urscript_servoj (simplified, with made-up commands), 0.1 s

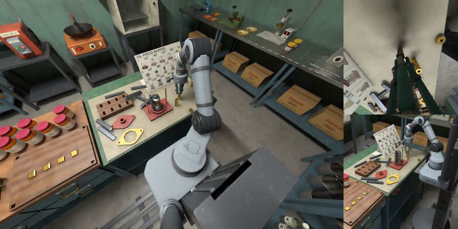R joints 64 -44 38 95 -14 54 27, 505 -282 76, 1 0 -100, -88 -48 0, 22. Torso joints 724. Base. Camera -1 129 746, 46 -31 -83, -56 -83 0
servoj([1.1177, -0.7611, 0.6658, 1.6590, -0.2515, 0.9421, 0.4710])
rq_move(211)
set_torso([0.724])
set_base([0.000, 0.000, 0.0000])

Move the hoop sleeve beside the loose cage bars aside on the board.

servoj([1.1188, -0.7631, 0.6649, 1.6626, -0.2507, 0.9391, 0.4729])
rq_move(171)
